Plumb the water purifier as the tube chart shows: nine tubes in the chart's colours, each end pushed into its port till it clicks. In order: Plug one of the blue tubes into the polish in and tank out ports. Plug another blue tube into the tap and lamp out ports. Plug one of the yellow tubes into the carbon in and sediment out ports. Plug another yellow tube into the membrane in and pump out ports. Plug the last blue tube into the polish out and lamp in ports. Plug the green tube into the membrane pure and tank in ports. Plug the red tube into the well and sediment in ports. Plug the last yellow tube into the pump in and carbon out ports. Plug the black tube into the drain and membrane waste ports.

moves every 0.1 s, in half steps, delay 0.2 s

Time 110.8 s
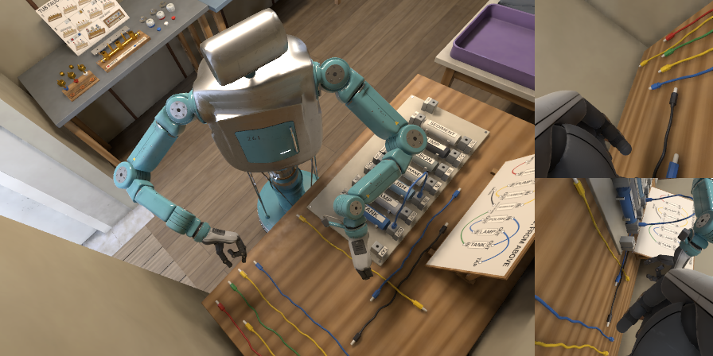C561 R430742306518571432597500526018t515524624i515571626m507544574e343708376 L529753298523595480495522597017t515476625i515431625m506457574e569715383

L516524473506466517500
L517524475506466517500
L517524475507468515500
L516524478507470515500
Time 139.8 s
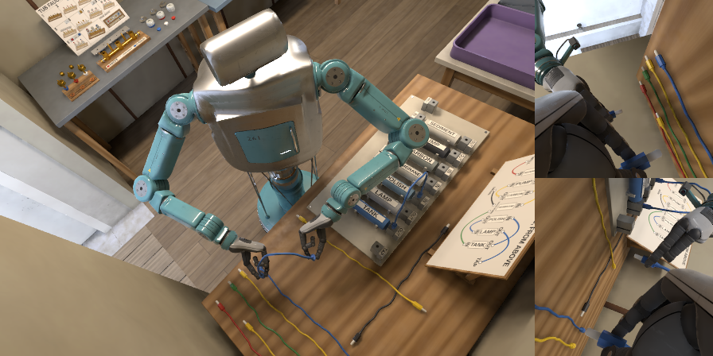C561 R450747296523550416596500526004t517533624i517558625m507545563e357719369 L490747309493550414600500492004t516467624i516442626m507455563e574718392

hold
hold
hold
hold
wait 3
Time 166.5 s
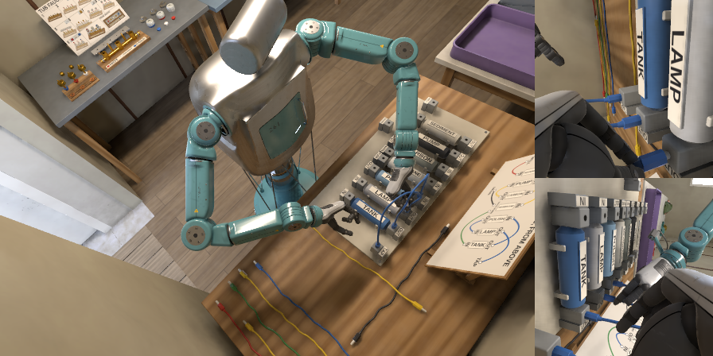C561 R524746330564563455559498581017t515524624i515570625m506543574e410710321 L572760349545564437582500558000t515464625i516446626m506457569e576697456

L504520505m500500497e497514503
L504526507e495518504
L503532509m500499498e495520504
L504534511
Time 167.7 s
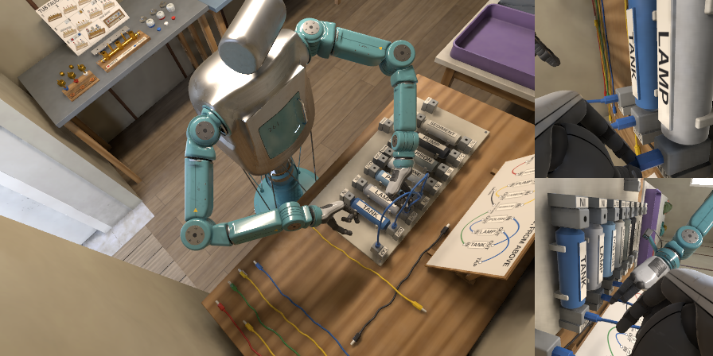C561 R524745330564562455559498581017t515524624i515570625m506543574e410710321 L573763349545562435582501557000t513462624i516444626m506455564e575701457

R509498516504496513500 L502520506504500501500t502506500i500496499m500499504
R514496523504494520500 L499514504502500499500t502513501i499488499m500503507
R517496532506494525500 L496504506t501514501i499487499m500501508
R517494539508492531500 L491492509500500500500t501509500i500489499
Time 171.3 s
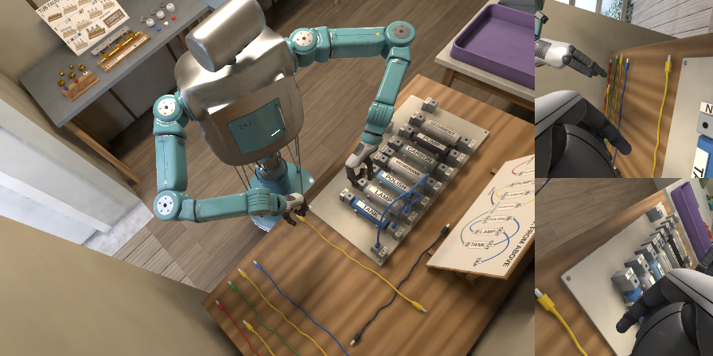C561 R481744340513594468570514570017t515524624i515570625m506543574e391702341 L537739366523584452591499542018t515476624i515430625m506457574e575688463

hold
hold
R499508503503500501500
R498516507507500502500
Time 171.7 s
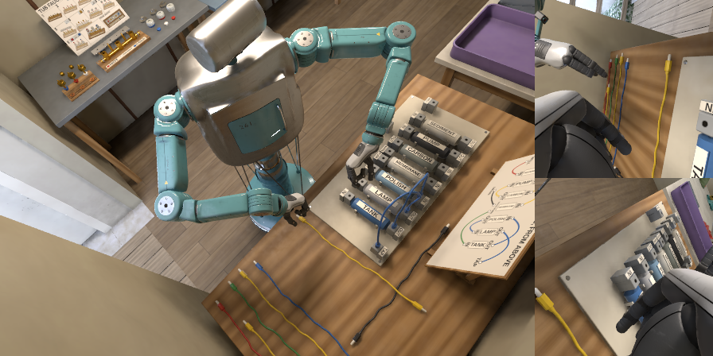C561 R482744340513594468569514571017t515524624i515570625m506543574e391702341 L537739366523584451591500542018t515476624i515430625m506457574e575688464

R496530512515500506500
R493544517520500508500
R491558522525500511500
R491564524527500510500
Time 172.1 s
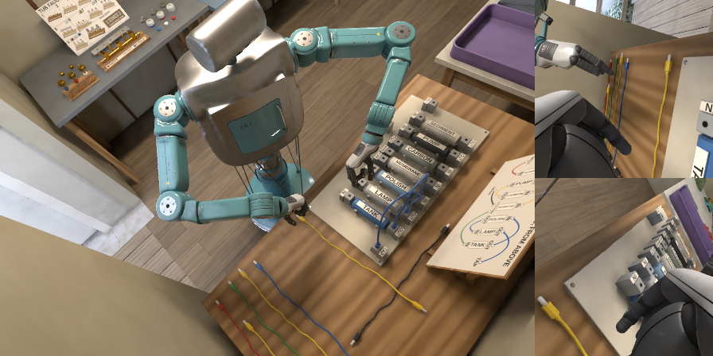C561 R481749342510596475569511571017t515524624i515570625m506543574e391704342 L537739366523584451591500542018t515476624i515430625m506457574e575688463

R491560522525500511500
R492552520522500509500
R494536515516500505500
R497522509509500503500
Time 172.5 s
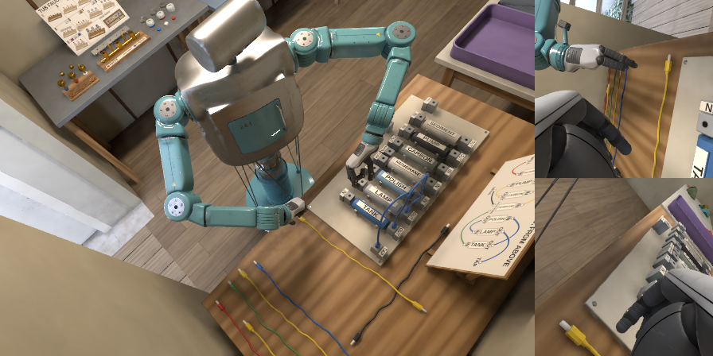C561 R479762347503600493568503573017t515524624i515570625m506543574e394710344 L537739366523584452591500542018t515476624i515430625m506457574e575688464

R499510504
hold
hold
R501508502500498500500
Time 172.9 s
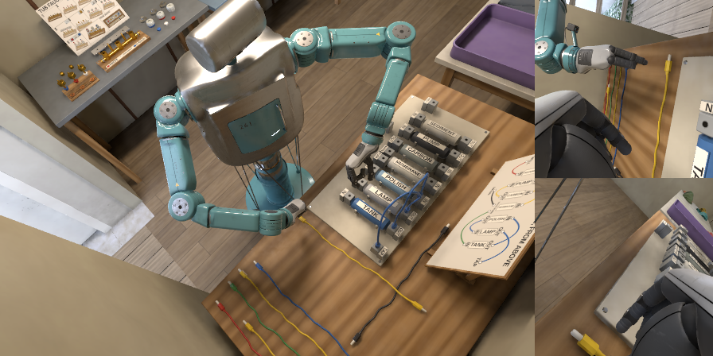C561 R478766350500600500568500573017t515524624i515570625m506543574e395714346 L537739366523584452591500542018t515476624i515430625m506457574e575688464

R504518505
R509532509
R513544513
R513550513501498502500
R510548511
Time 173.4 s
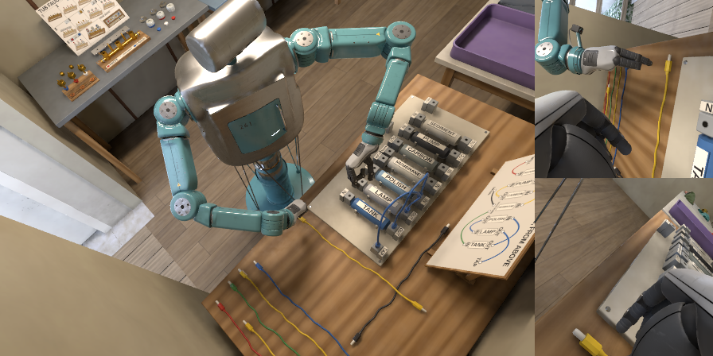C561 R479770351500600500568500574017t515524624i515570625m506543574e397715347 L537739366523584452591500542018t515476624i515430625m506457574e575688464

R507542508
R503536503
R501526502e505504503
R500516500
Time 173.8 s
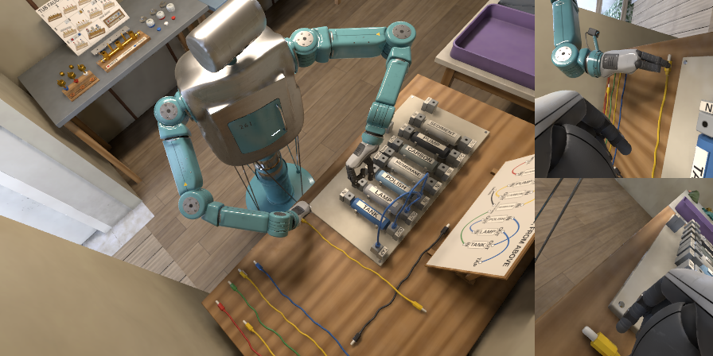C561 R481780353499600500567500574017t515524624i515570625m506543574e401720350 L537739366523584452591500542018t515476624i515430625m506457574e575688463

R499506498
hold
hold
R500504500t500504500i500496500
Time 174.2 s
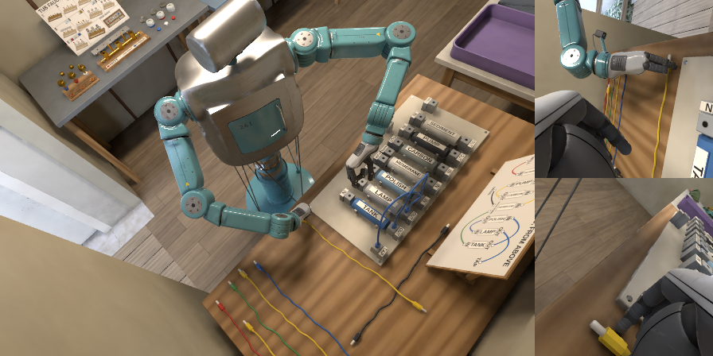C561 R482784353500600500567500574017t515524624i515569625m506543574e402720351 L537739366523584452591500542018t515476624i515430625m506457574e575688463

hold
Rt500504500i500496500
R497504499t500504500i500495500
Ri500495500
Rt500503500i500494500
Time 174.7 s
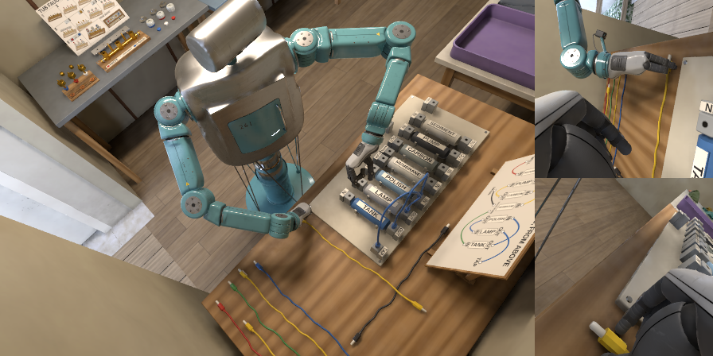C561 R482784353500600501567500574013t515528624i515568626m506543574e402720351 L537739366523584451591500542018t515476624i515430625m506457574e575688464

Rt500503500i501493499
Rt500503500i501492499
Rt500504500i501493499
Rt499500500i500498500
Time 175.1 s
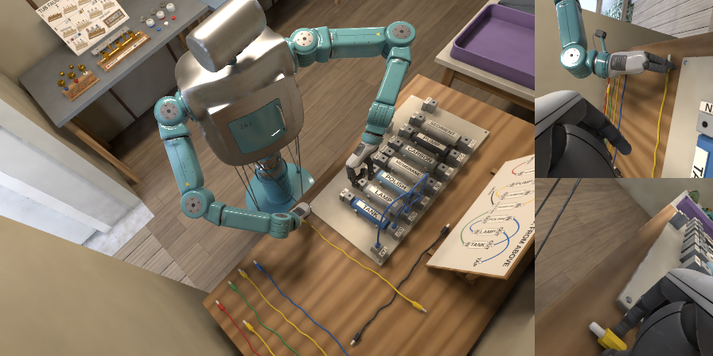C561 R482784353500600501567500574007t515532624i515563626m506543574e401720351 L537739366523584451591500542018t515476624i515430625m506457574e575688464

R497498499t500506498i501493498m500500499
R497488499t501512496i502487495m500500497
R499470498499500498500t502516494i503484493
R497452499497500497500m500500497
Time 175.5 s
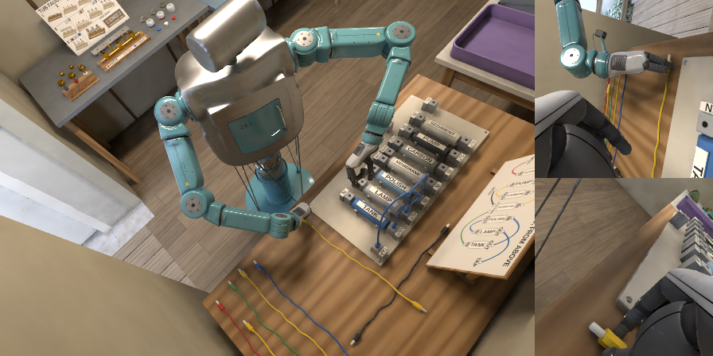C561 R482784353500600501567500574005t515532625i516561626m506543574e401720351 L537739366523584451591500542018t515476624i515430625m506457574e575688463

R495430497493498492500t502517495i502485495m500500497
R491414497489498487500m500500497
R486402496485496482500t502516495m500500497
R484396495482496477500
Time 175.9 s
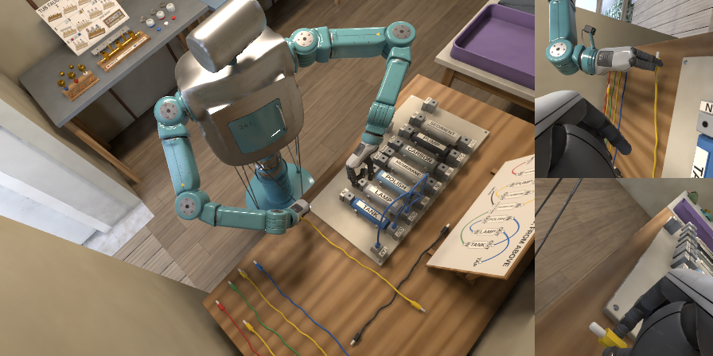C561 R481776353502600498567500574003t515534624i517559625m506544571e397717348 L537739366523584451591500542018t515476624i515430625m506457574e575688463

R481396494480494473500i503484494m500500497e442462484
R480396492480494473500e443460487
R478396491480494473500m500500497e444464491
R476398491480494473500e446468497
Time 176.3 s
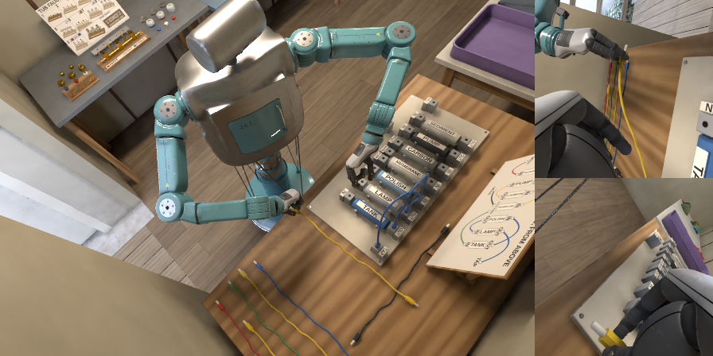C561 R479754351517598486565499576002t515534624i516559625m507544567e385710344 L537739366523584451591500542018t515476624i515430625m506457574e575688464

R475400489480494473500e449468498
R477398489480496473500m500501498
R477398489480496473500
R477400489478494473500
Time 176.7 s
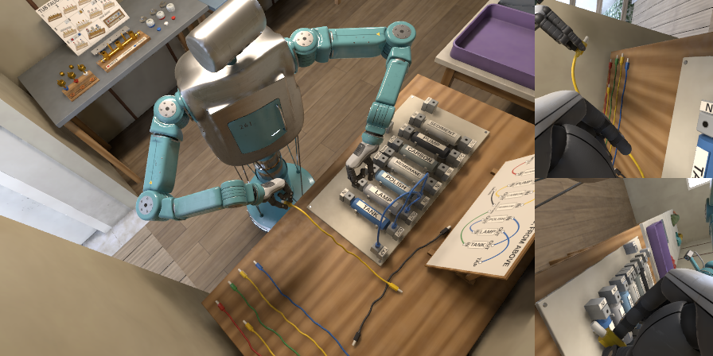C561 R474731349537589473561498579002t515534624i516559625m507544564e373702343 L537739366523584451591500542018t515476624i515430625m506457574e575688464

R475402487478494473500 L497500499
R472406484480496473500 L494504496
R468418481481496475500 L487508487498498501500
R466434480482496477500 L478512478497498503500
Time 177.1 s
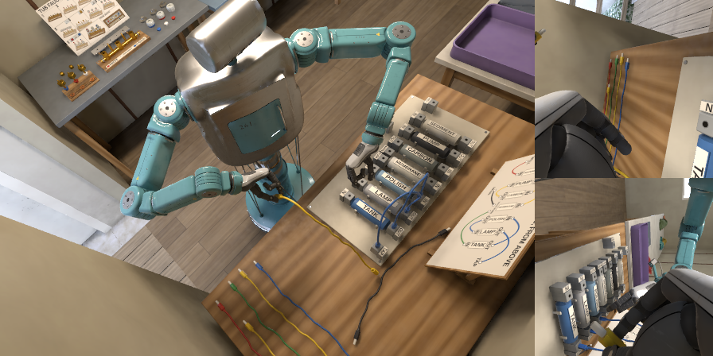C561 R469706346557572461558499582003t515534624i516559625m507545562e364696344 L537739366523584451591500542018t515476624i515430625m506457574e575688463

R471458482488496483500 L466518469495498504500
R478482486492498488500 L460522461493496504500
R489504491 L456524458492496507500
R497518497 L456524456492496507500
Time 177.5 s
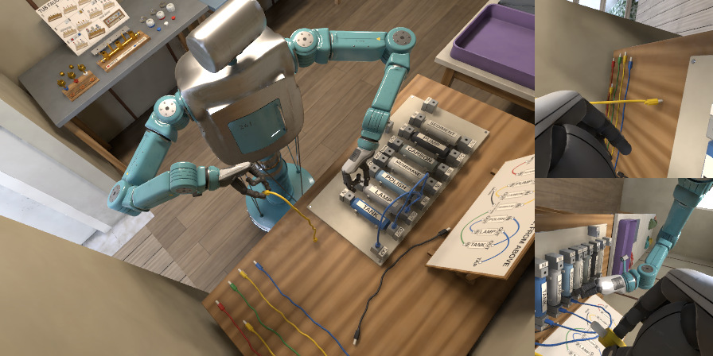C561 R463692342568557454556500583003t515534624i516559625m507545562e355693347 L534741363522584450590502543018t515476624i515430625m506457574e574691458

R502524499 L456526458493496504500
R504528499e494504506 L456528458491496505500
R507532496 L458534461491496505500
R510536492 L463540466491496505500
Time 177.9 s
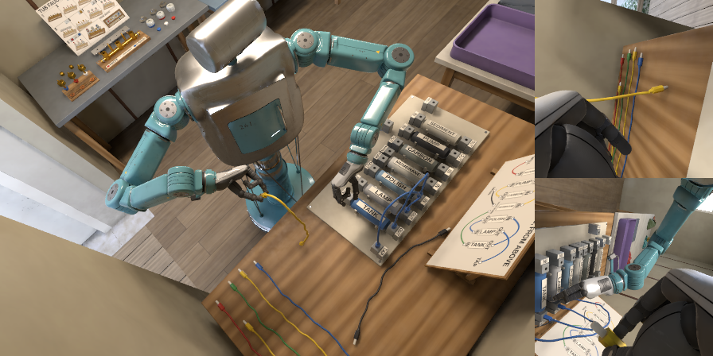C561 R461693341571553453555500584003t515534624i516559625m507545562e352695349 L524746353520582447589508545018t515476624i515430625m506457574e571698449

R517542488 L469548470492496507500
R521546487 L473554475494498506500
R521542487 L477552480493498504500
R517536488 L482544483493496504500
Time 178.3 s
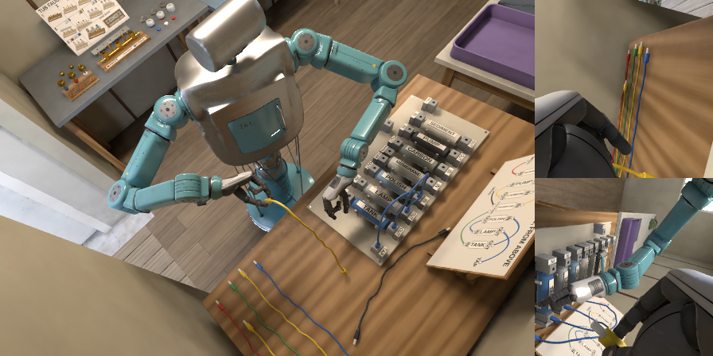C561 R464701339571554454555500584003t515534624i516559625m507545562e353698350 L515756344518580442587515548018t515476624i515430625m506457574e566708442

R514526491 L487532487
R509516495 L491520492
L495510497498500501500
R500502500
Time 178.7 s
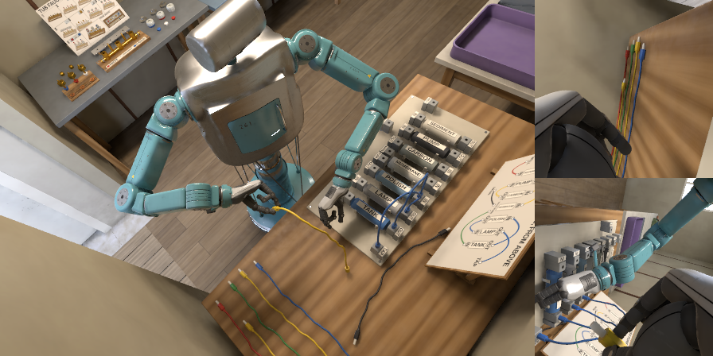C561 R467709337571554454555500584003t515534624i516559625m507545562e356702350 L511764341516578440585520549018t515476624i515430625m506457574e561717440

hold
hold
hold
hold
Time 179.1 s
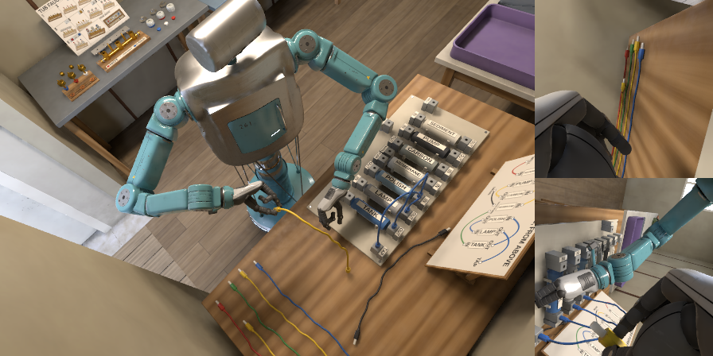C561 R468710336571554454555500583003t515534624i516559625m507545562e356702350 L510766340516577439585520548018t515476624i515430625m506457574e560718440

L499494504
Rt503516494 L499488509
R500498500 L496482514
R500494500 L496478518
R500482500 L496484512
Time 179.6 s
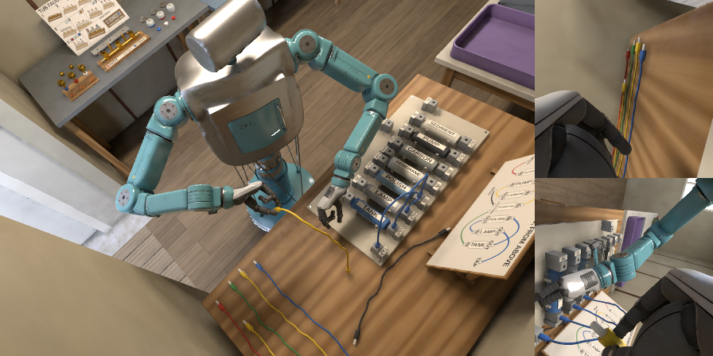C561 R468710336571554454555500583003t516534624i516559625m507545562e356702350 L510765341516577439585520549018t515476624i515430625m506457574e560717441

R500470500 L499496503
R500456500 L503510491
R500442500 L507520483
R502436499 L505520484
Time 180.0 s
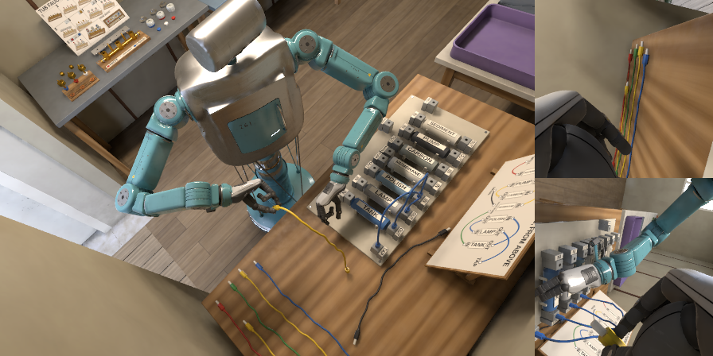C561 R468705336571554453555500583003t516534624i516559625m507545562e357701349 L509762343516577439585520549018t515476624i515430625m506457574e561717442

R500436500 L503516489
R495442504 L502508493
R487450506e496472495
R476464510 L500500500
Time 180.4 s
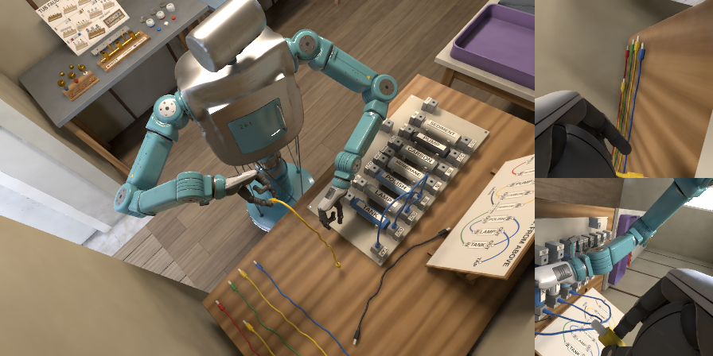C561 R468692336570554454555500584003t517534624i516559625m507545562e360696346 L510766340516577439585520548018t515476624i515430625m506457574e560718440

R465480514
R455492517
R451498518
R450500521
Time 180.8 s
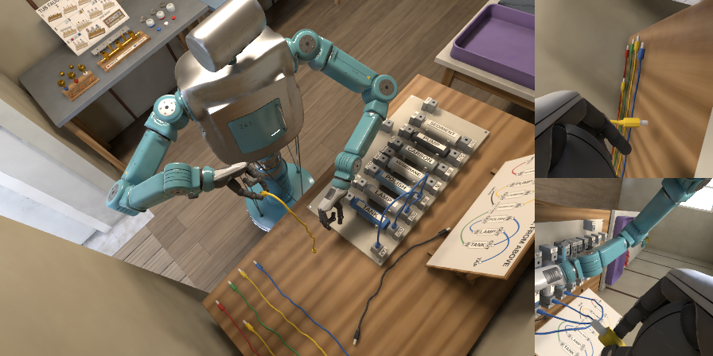C561 R462685339570554453555500583003t517534624i516559625m507545562e356691346 L510766340516577439585520548018t515476624i515430625m506457574e560718440

R450500521
R453500518
R459500516
R470500512
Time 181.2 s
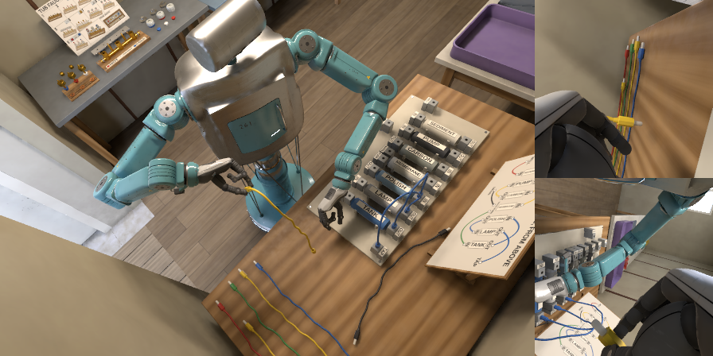C561 R452685343570553453555500583003t517534624i516559625m507545562e345690353 L510766340516577439585520548018t515476624i515430625m506457574e560718440

R480502509
hold
R496504501
R499506498
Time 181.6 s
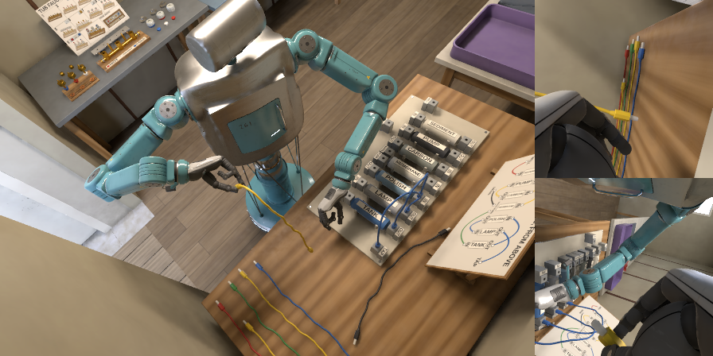C561 R445685346570554453555500583003t517534624i516559625m507545562e338687359 L510766340516577439585520548018t515476624i515430625m506457574e560717440

R499512498
R500516500
R500518500
R500520500
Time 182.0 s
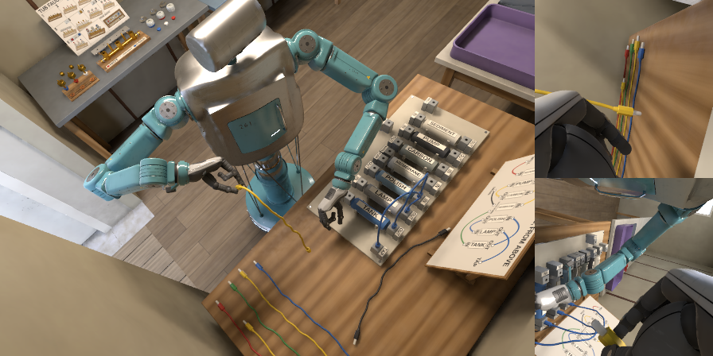C561 R445687346571554454555500584003t517534624i516559625m507545562e337687360 L510766340516577439585520548018t515476624i515430625m506457574e560718440

R500522500
R500520500
R500520500
R502522499
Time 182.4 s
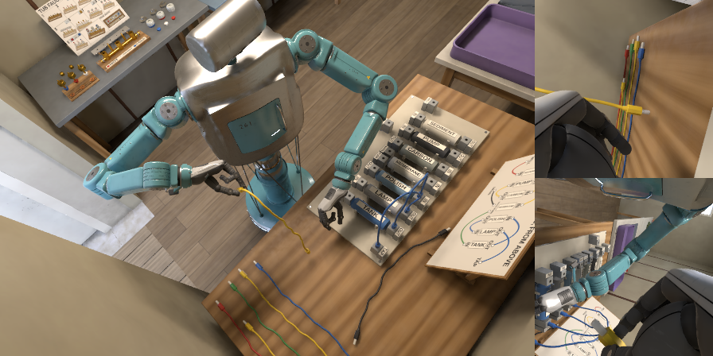C561 R445691346571554454555500583003t517534624i516559625m507545562e335688362 L510766340516577439585520548018t515476624i515430625m506457574e560718440

R504526499
R507530496
R512534492t501515495
R517538488
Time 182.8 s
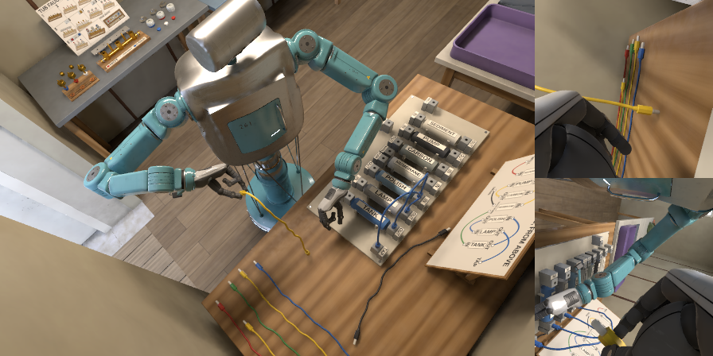C561 R445697345571554454555500584003t517534624i516559625m507545562e335689363 L510766340516577439585520548018t515476624i515430625m506457574e560718440

R521544487e513518489
R521540487
R517534488
R512526492
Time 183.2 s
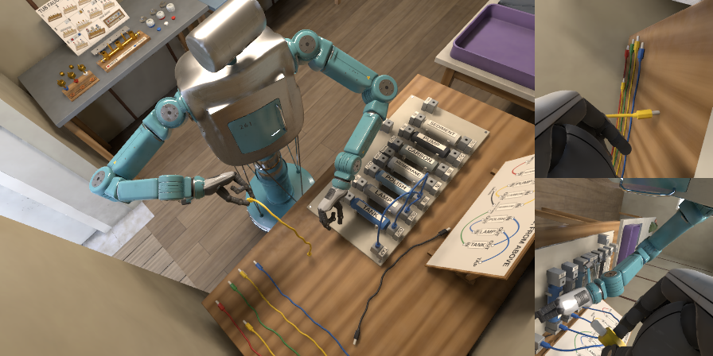C561 R449704343571554454555500584003t517534624i516559625m507545562e337693361 L510766340516577439585520548018t515476624i515430625m506457574e560718440

R507516496
R503508497
hold
hold
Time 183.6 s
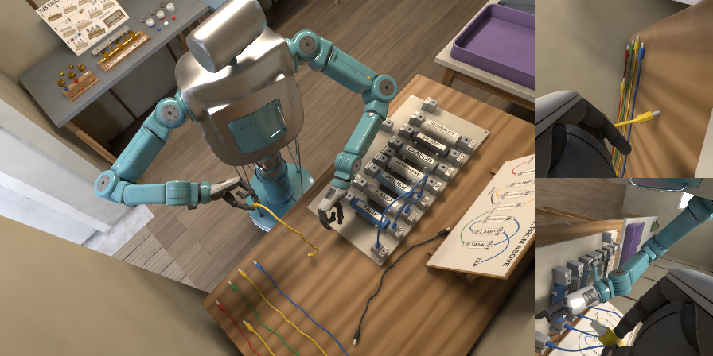C561 R452710341571553454555500584003t517534624i516559625m507545562e339696360 L510766340516577439585520549018t515476624i515430625m506457574e560718440

hold
hold
hold
hold
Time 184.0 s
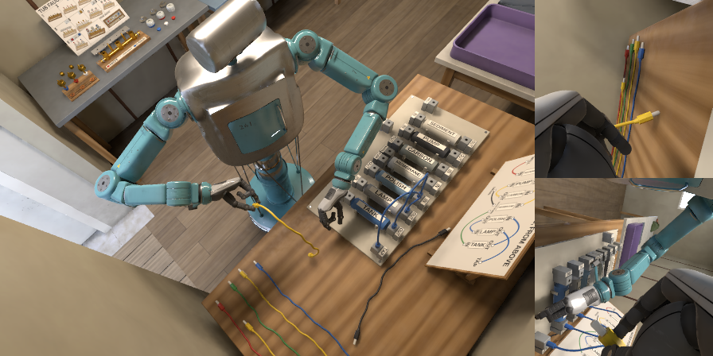C561 R452710341571553454555500583003t517534624i516559625m507545562e339696360 L510766340516577439585520549018t515476624i515430625m506457574e560718440

L488500496498500501500
L473502490496498501500
L454504482494498500500
L442502477494498500500
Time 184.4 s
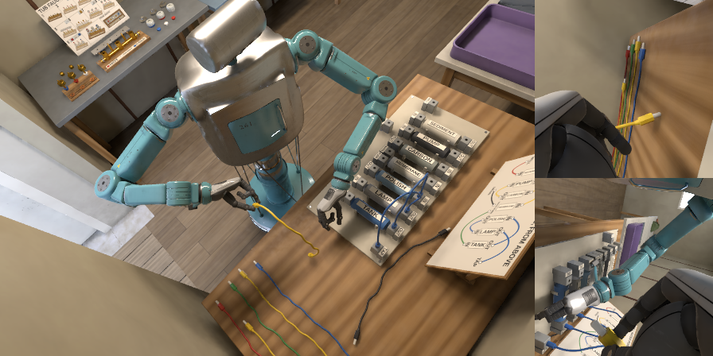C561 R452710341571554454555500583003t517534624i516559625m507545562e339696360 L509766339516577438585521548018t515476624i515430625m506457574e559718439

L435504475494498500500
L434506473494498500500
L441510469492498503500
L453518465492498503500
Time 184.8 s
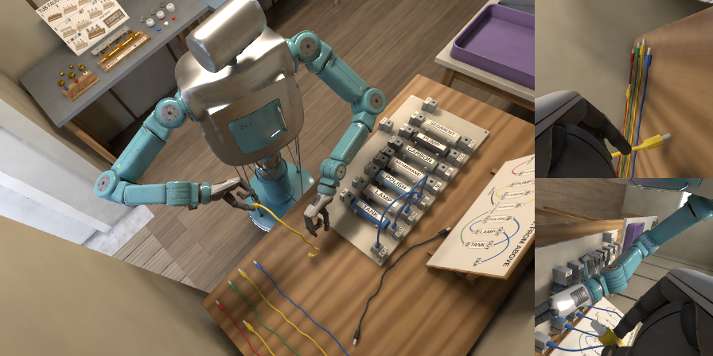C561 R452710341570554454555500583003t517534624i516559625m507545562e339696360 L496767334517574435584524549018t515476624i515430625m506457574e551727436

L470530461
L486538458497498499500
L497536459
L499532466
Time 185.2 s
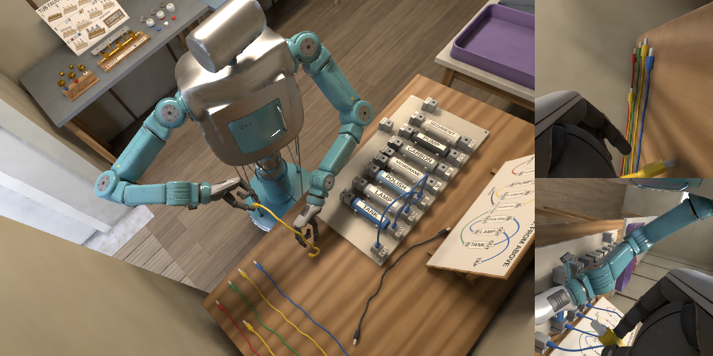C561 R452710341570554453555500583003t517534624i516559625m507545562e339696360 L487772326517572433583526549017t515476624i515430625m506457574e540734430

L503522478
L504514486
L502508493
hold
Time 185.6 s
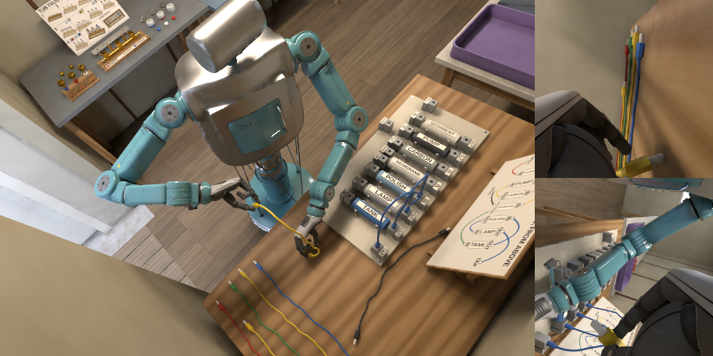C561 R452710341571554453555500583003t517534624i516559625m507545562e339696360 L488778319518571432583526549017t515476624i515430625m506456574e535734424

L500500500
hold
hold
hold
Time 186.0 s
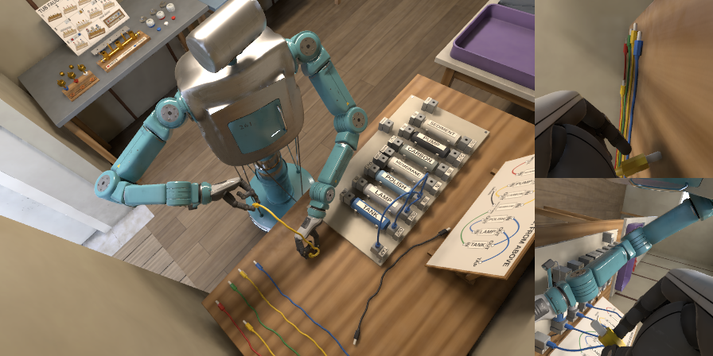C561 R452710341571554454555500583003t517534624i516559625m507545562e339696360 L488779319518572432583526549017t515476624i515430625m506456574e534733424

L499500498504502501500
L499500496512506498500
L499498492520510496500
L501500491525512494500
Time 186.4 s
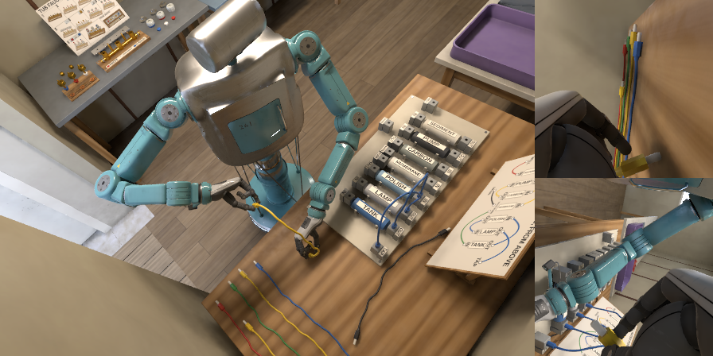C561 R452710341571554454555500583003t517534624i516559625m507545562e339696360 L487779319517572433583526549017t515476624i515430625m506456574e535732423

Rt500515495 L502500493523510494500
L503498495518506496500
hold
hold
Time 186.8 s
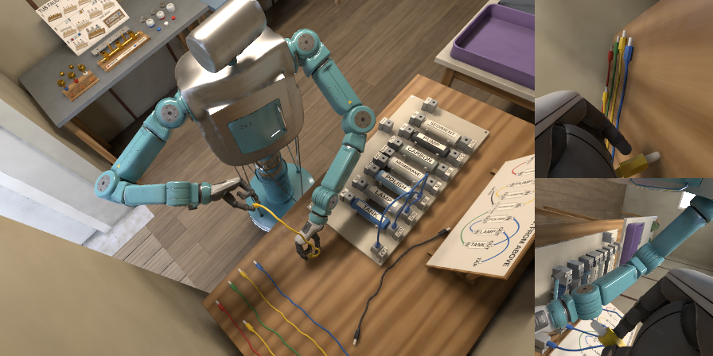C561 R452710341571554453555500583003t516534624i516559625m507545562e339696360 L487779318516582445588514545017t515476624i515430625m506456574e538719412

hold
L500500500
hold
hold
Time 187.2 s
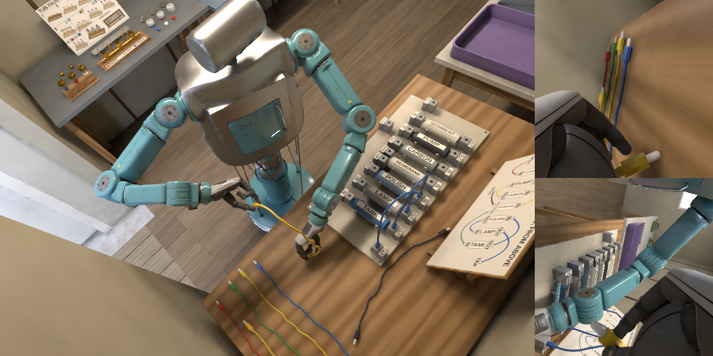C561 R452710341571554454555500583003t516534624i516559625m507545562e339696360 L488779318515583447588513545017t515476624i515430625m506456574e538716409

hold
hold
L499502503488496502500t500497500i500502500
L499502504477492501500t500495500i500504500
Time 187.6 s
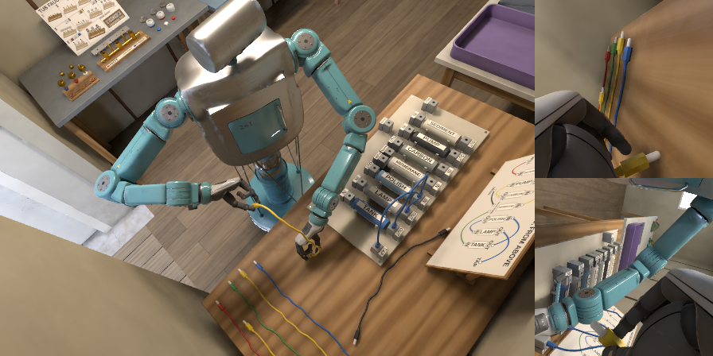C561 R452710341571554454555500583003t516534624i516559625m507545562e339696360 L488779318515583447588513545017t515476624i515430625m506457574e538716409

L504502505483492499500i500504500
Lt500496500i500504500
L499500498498500501500t500496500i500504500
Lt500496500i500504500
